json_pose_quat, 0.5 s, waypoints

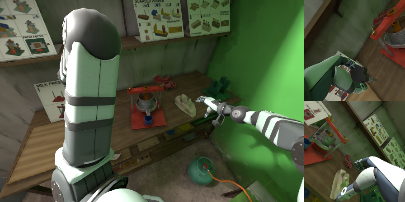R 625 84 246, 21 36 -91, 47 78 41, 81, tips 13 -10 103, 18 89 104, 3 90 105, -11 90 102. L 315 547 288, 2 3 -100, -67 -74 -4, 46, tips 13 -8 105, 20 -67 105, 6 -67 105, -8 -36 47. Base. Head 37 44. Camera 120 52 706, 57 44 -69, 61 -80 0
{"right": {"position": [0.625, 0.084, 0.246], "rotation": [0.054, 0.260, 0.943, 0.203], "gripper": 0.081, "thumb": [0.013, -0.010, 0.103], "index": [0.018, 0.089, 0.104], "middle": [0.003, 0.090, 0.105], "ring": [-0.011, 0.090, 0.102]}, "left": {"position": [0.315, 0.547, 0.288], "rotation": [0.019, -0.934, 0.357, -0.002], "gripper": 0.046, "thumb": [0.013, -0.008, 0.105], "index": [0.020, -0.067, 0.105], "middle": [0.006, -0.067, 0.105], "ring": [-0.008, -0.036, 0.047]}, "base": [0.000, 0.000, 0.000], "head": [0.651, 0.760]}

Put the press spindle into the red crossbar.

{"right": {"position": [0.625, 0.083, 0.245]}, "left": {"position": [0.480, 0.468, 0.373], "rotation": [0.024, -0.879, 0.476, -0.004], "gripper": 0.032, "thumb": [0.014, -0.026, 0.102], "index": [0.019, -0.057, 0.104], "middle": [0.005, -0.058, 0.103], "ring": [-0.008, -0.035, 0.048]}}
